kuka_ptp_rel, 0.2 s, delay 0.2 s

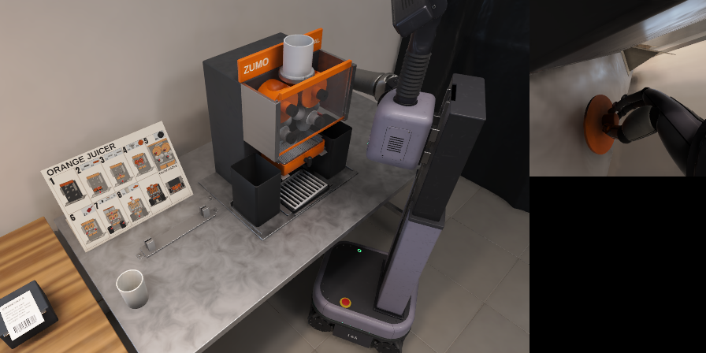R joints 87 32 32 40 32 -44 -132, 650 -243 756, 39 6 -92, 36 91 21, 15, tips 13 24 104, 20 51 105, 4 52 105, -9 34 52. Torso joints 725. Base. Camera 66 1075 1775, 28 -68 -68, -93 -37 0

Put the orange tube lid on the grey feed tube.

PTP_REL {A1 1.44, A2 0.38, A3 -0.42, A4 1.25, A5 -0.50, A6 0.26, A7 0.59}
GRIP(0.4)
SET_thumb({thumb_x 0.5, thumb_y 4.2, thumb_z -2.5})
SET_index({index_x -0.4, index_y -1.7, index_z -0.3})
SET_middle({middle_x 0.0, middle_y -2.0, middle_z -0.6})
SET_ring({ring_x 0.0, ring_y 1.0, ring_z -1.7})
